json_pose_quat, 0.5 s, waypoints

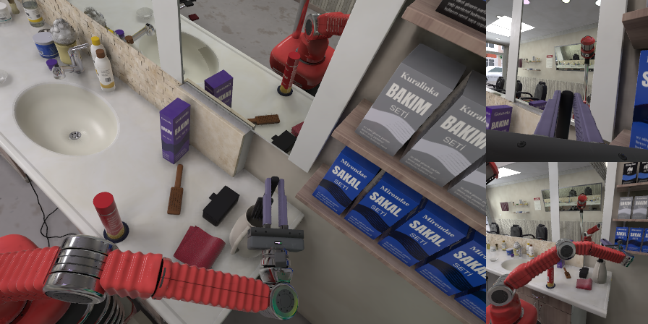R 651 -420 1234, 74 62 26, 64 -77 0, 23. Camera 203 -542 1853, 56 28 -78, 62 -77 17
{"arm": {"position": [0.651, -0.420, 1.234], "rotation": [0.273, -0.571, -0.207, -0.746], "gripper": 0.023}}

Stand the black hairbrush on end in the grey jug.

{"arm": {"position": [0.647, -0.424, 1.111], "rotation": [0.276, -0.565, -0.209, -0.748], "gripper": 0.000}}
